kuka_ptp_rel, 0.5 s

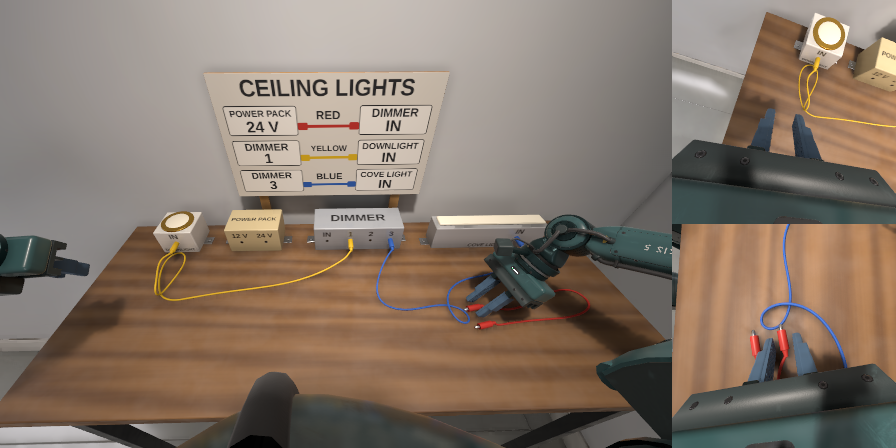R joints 51 86 -79 101 -63 59 -91, 347 -369 15, -1 52 -85, 100 1 0, 25. L joints 65 81 -66 118 -110 66 34, 473 361 160, 50 -5 -86, -9 -100 0, 26. Torso joints 378. Base. Head -12 42. Camera 111 -17 512, 73 -15 -67, -20 -98 0

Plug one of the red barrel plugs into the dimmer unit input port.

R: PTP_REL {A1 -0.06, A2 0.05, A3 -0.02, A4 0.02, A5 0.06, A6 -0.07, A7 -0.11}
R: GRIP(0.0)
